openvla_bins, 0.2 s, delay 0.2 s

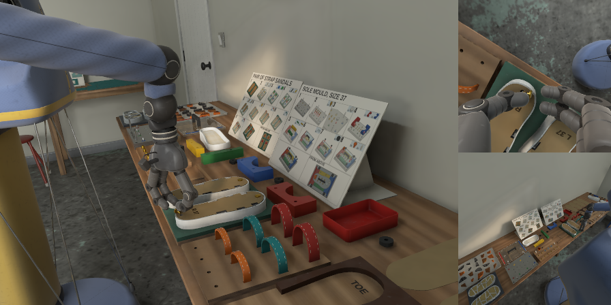R -137 141 1001, 9 95 30, -74 -14 65, 18, tips 0 -21 158, 15 20 160, -15 20 160. Base. Camera 474, -9 -94 -32

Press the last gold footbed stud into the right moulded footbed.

133 126 122 128 128 128 32 128 128 128 128 128 128 128 128 128 128 128 128
